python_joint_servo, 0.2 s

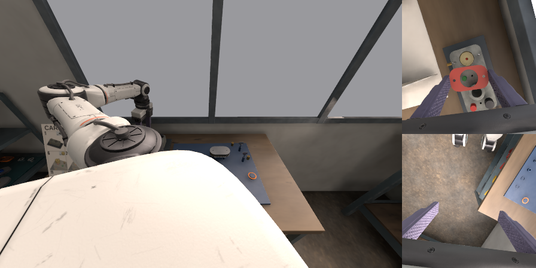R joints 132 5 -104 69 132 -97 61, 441 5 423, 0 0 -100, 0 100 0, 128. L joints 87 125 -100 75 85 -81 -79, 10 766 119, -17 7 -98, 49 87 -2, 80. Torso joints 384. Base. Head 70 38. Camera 100 81 586, 27 74 -61, 94 -34 0
right.servo_j([2.301, 0.083, -1.821, 1.196, 2.308, -1.691, 1.065])
right.gripper.move(0.128)
left.servo_j([1.517, 2.190, -1.751, 1.304, 1.482, -1.416, -1.380])
left.gripper.move(0.080)
torso.move(0.384)
base.move(0.000, 0.000, 0.000)
head.move(1.220, 0.662)

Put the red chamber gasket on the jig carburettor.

left.servo_j([1.523, 2.197, -1.785, 1.225, 1.475, -1.382, -1.325])
left.gripper.move(0.077)
head.move(1.219, 0.662)
